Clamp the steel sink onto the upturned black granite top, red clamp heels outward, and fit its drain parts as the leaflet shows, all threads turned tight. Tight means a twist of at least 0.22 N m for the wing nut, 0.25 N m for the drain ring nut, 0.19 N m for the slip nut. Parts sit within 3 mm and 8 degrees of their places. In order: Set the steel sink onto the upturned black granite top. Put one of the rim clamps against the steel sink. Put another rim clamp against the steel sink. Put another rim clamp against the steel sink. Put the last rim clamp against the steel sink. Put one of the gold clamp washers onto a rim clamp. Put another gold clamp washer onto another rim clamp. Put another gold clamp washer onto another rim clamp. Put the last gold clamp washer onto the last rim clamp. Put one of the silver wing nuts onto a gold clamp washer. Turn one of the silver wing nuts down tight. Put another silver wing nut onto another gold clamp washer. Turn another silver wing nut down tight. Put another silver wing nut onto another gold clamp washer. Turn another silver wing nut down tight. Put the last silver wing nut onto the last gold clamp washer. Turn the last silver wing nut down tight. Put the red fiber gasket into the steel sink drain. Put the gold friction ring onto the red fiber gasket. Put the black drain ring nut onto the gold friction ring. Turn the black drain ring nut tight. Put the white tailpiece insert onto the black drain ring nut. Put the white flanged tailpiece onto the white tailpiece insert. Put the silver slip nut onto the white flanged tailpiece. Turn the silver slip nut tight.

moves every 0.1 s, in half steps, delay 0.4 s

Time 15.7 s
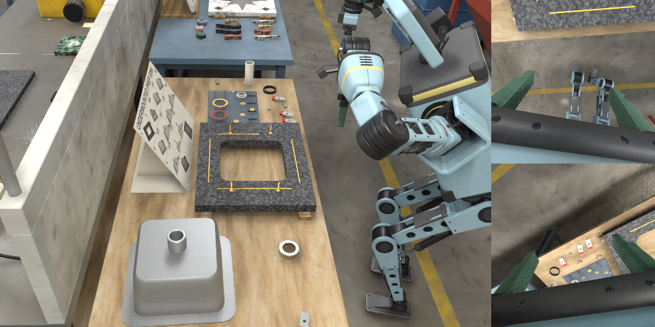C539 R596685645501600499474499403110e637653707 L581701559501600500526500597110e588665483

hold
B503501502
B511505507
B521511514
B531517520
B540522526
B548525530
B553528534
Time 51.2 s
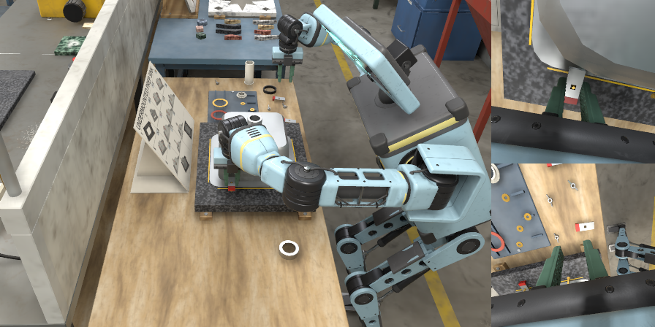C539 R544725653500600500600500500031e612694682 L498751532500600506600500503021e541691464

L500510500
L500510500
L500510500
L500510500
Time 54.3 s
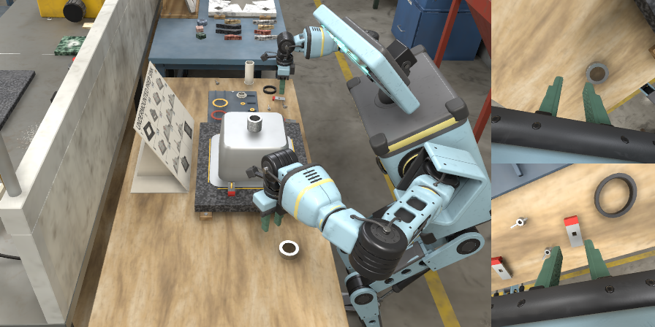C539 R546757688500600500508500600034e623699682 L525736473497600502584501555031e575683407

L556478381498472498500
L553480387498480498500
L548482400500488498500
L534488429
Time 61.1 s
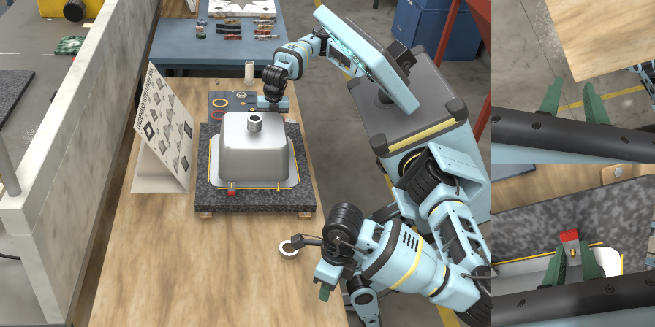C539 R531753610500600494600500504021e580691673 L553725413500600500550500587031e623694390

hold
R500500500500500500510
hold
hold
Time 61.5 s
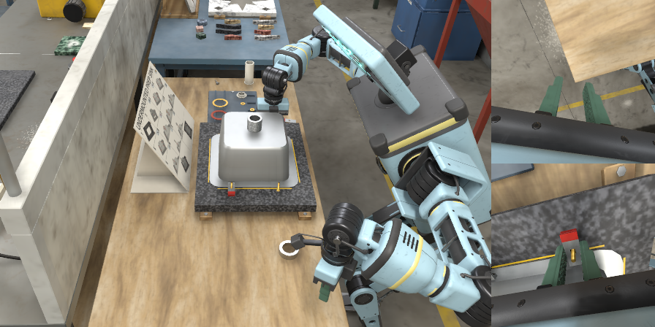C539 R531756610500600494600500504021e580692673 L553725413500600500550500587031e623694390

hold
R500494500
R500468500
R504442506500494500503
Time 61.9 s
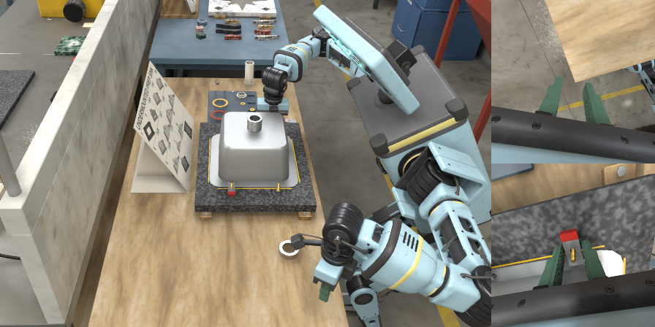C539 R531756610500600493600500504031e580692673 L553725413500600500550500587031e623694390

R519448533502464500500
R535470561504430500500e560498525
R542492573504412500500e569508528
R540506571504408502500e570516524
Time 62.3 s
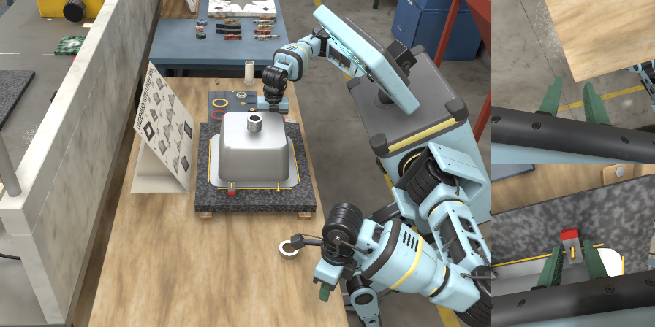C539 R531753610500600494600500504031e581691673 L553725413500600500550500587031e623694390

R538516567504406502500e570520522
R540524567504404502500
R540534571502410502500
R543542575502416502500
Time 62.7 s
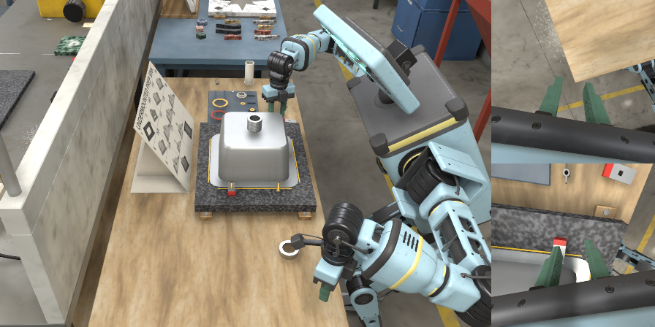C539 R537745621502600496589500546034e592691678 L553725413500600500550500587031e623694390

R535540561502438502500
R521532538500470502500
R510520517
R503510506
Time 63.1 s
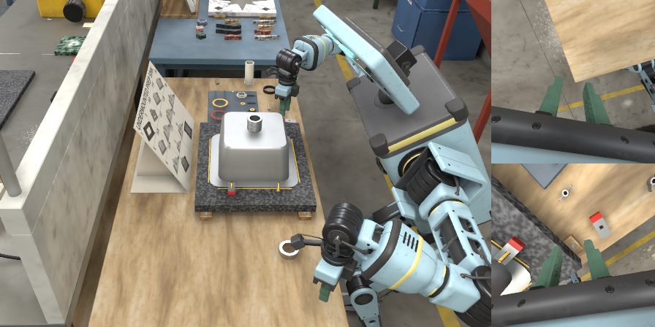C539 R546750636501600499538500592034e608696682 L553725413500600500550500587031e623694390

R500502500
hold
R500500500
R502516502
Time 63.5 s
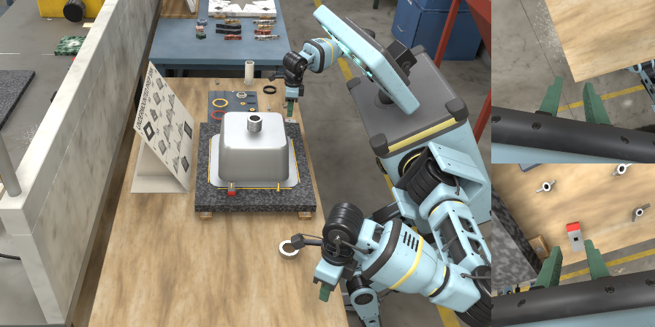C539 R551757645500600500510500599034e620698683 L553725413500600500550500587031e623694390

R504542504
R504550504502500500500
R502540502
R502524500
R500510500
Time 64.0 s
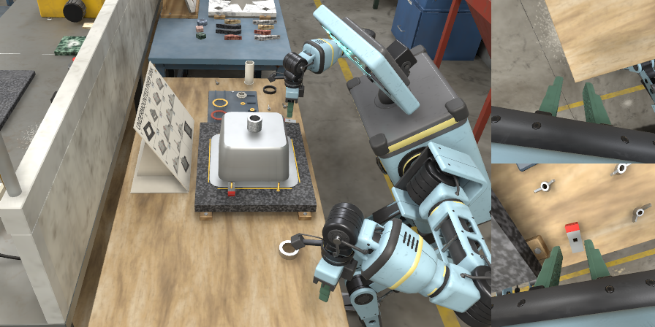C539 R551759646500600500510500599034e620698683 L553725413500600500550500587031e623694390

hold
hold
R500500500500500500466
hold
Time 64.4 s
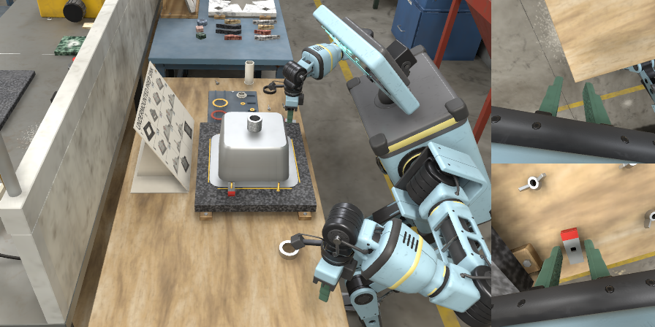C539 R552768646500600501511499599034e619698683 L553725413500600500550500587031e623694390

hold
hold
hold
hold
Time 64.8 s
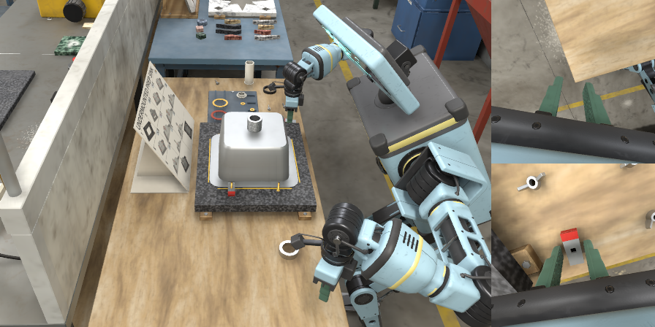C539 R552768646500600501511499599024e619698683 L553725413500600500550500587031e623694390

R500488500
R500470498
R499450490500498500500
R496434478500492500500
R492420453500484498500
R488410427502474498500
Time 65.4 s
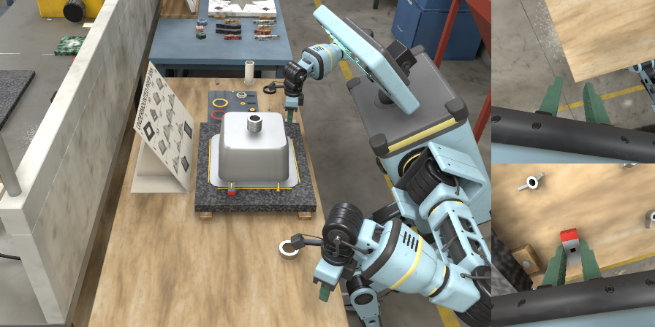C539 R552767646500600501511499599021e619698683 L553725413500600500550500587031e623694390

R485408413502466498500
R484412407500462498500e406464484 Le498500500
R486416405500458498500e402454476
R484416405500454498500e401446466
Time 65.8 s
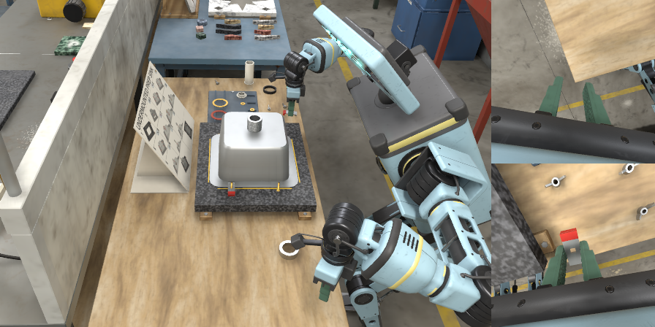C539 R551753641500600500504500600021e616697683 L553725413500600500550500587031e623694390

R483426397500450496500e396440453
R481436391500444496500e394438439
R480456383500438498500e395446427
R479476377500434498500e396456413
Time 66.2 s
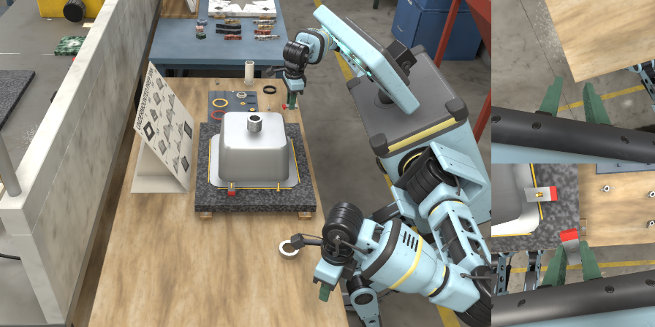C539 R548733621501600502476498597021e596689679 L553724413500600500550500587031e623694390

R479492373502432498500e399464400
R477498371502432498500
R477500371500434498500
R477500373500438500500
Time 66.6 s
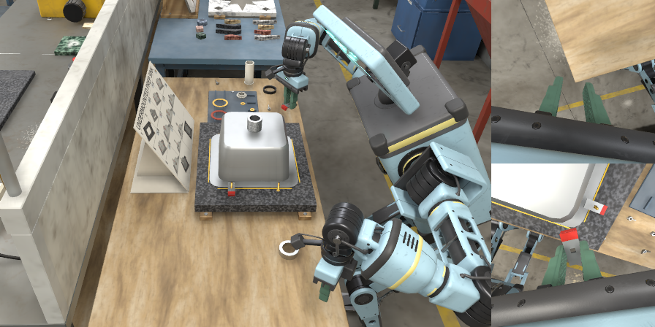C539 R544719597502600503438499578021e573676666 L553725413500600500550500587031e623694390

R477502373500444500500e443490378
R477506373500452500500
R477522377500464500500
R478544387500478500500
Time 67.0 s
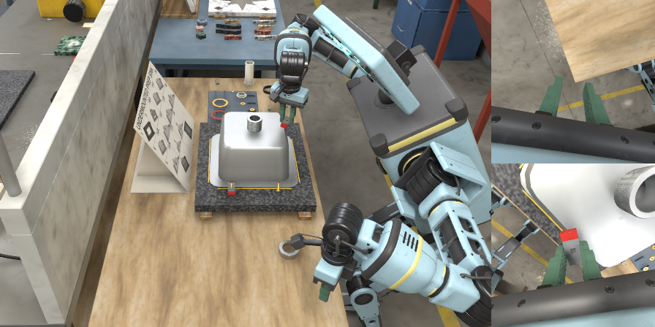C539 R540718568502600506407500537021e552671642 L553725413500600500550500587031e623694390

R484578425500490502500
R491602465
R495596490e489544491
R498572498
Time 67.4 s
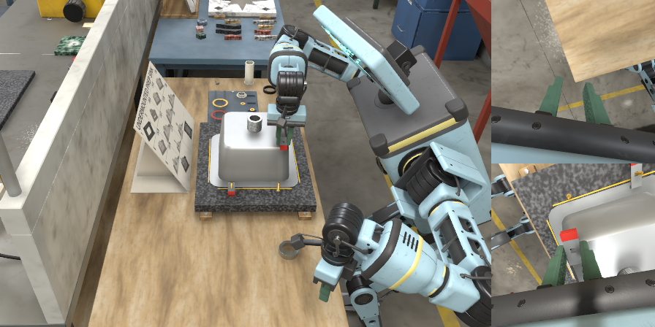C539 R536720541501600507400501501021e541670614 L553725413500600500550500587031e623694390

R500548500
R500532502
R498516502
hold
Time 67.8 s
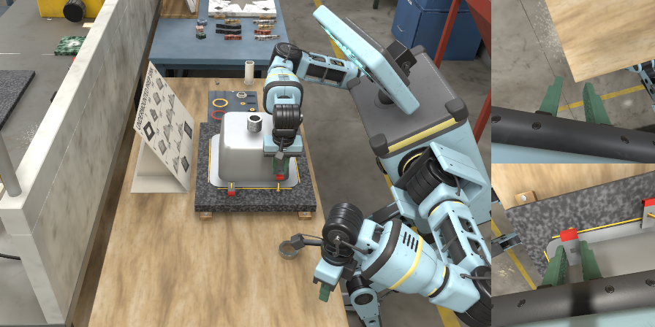C539 R534739530500600507400500497021e538680603 L553725413500600500550500587031e623694390

hold
hold
R502500502
R504504502
